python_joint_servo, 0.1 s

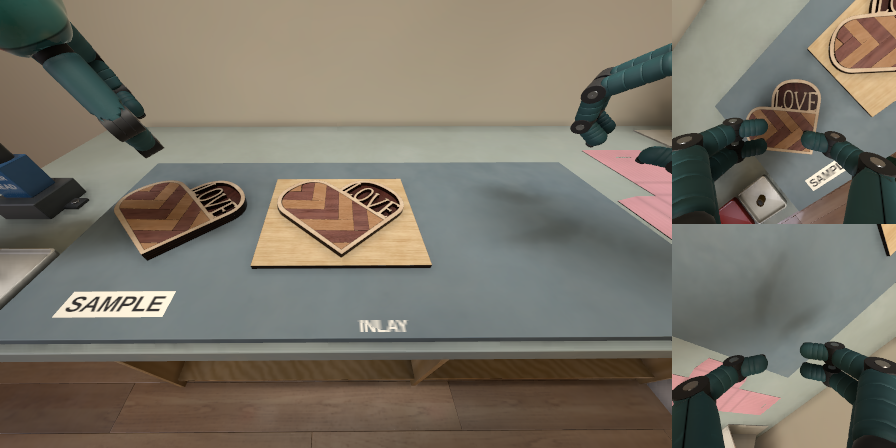R joints 56 83 -52 127 67 -76 17, 424 -312 120, 33 -5 -94, 69 69 21, 31, tips 0 -25 130, 12 23 131, -12 23 131. L joints 93 74 -90 130 -110 67 -55, 425 207 139, 34 -2 -94, -68 -69 -23, 32, tips 0 25 130, 12 -24 130, -12 -24 131. Torso joints 481. Base. Head 0 45. Camera 189 0 238, 71 0 -71, 0 -100 0
right.servo_j([0.970, 1.452, -0.915, 2.220, 1.162, -1.318, 0.305])
right.gripper.move(0.031)
right.move_thumb(0.000, -0.025, 0.130)
right.move_index(0.012, 0.023, 0.131)
right.move_middle(-0.012, 0.023, 0.131)
left.servo_j([1.626, 1.299, -1.565, 2.262, -1.924, 1.165, -0.959])
left.gripper.move(0.032)
left.move_thumb(0.000, 0.025, 0.130)
left.move_index(0.012, -0.024, 0.130)
left.move_middle(-0.012, -0.024, 0.131)
torso.move(0.481)
base.move(0.000, 0.000, 0.000)
head.move(0.000, 0.787)

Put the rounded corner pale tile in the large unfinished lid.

finish()
